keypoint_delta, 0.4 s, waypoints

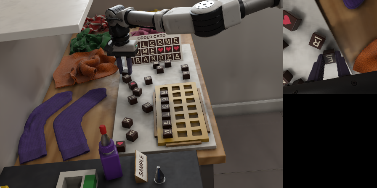R -141 636 1177, 0 100 -1, -97 0 26, 25. Camera 671, -7 54 84, 99 12 0

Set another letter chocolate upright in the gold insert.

R508475491496499506503499495
